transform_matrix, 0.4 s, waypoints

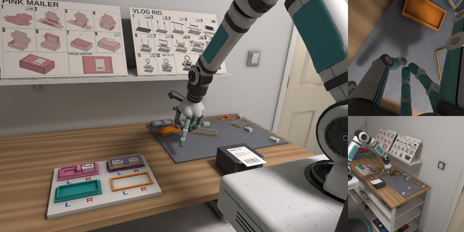R 656 54 80, 35 1 -94, -21 -97 -9, 7, tips 0 -11 146, 111 -36 131, 7 9 146, -7 10 146, -112 -37 130. Base. Camera -149 446 453, 87 -36 -34, -37 -93 4
matrix: 0.912 -0.214 0.349 0.656 -0.230 -0.973 0.006 0.054 0.338 -0.086 -0.937 0.080; gripper: 0.007; thumb: 0.000 -0.011 0.146; index: 0.111 -0.036 0.131; middle: 0.007 0.009 0.146; ring: -0.007 0.010 0.146; little: -0.112 -0.037 0.130
base: 0.000 0.000 0.000

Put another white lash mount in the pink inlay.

matrix: 0.595 -0.659 0.460 0.691 -0.743 -0.670 0.001 -0.036 0.308 -0.342 -0.888 0.080; thumb: 0.000 -0.012 0.147; index: 0.113 -0.036 0.129; ring: -0.007 0.009 0.146; little: -0.113 -0.037 0.129
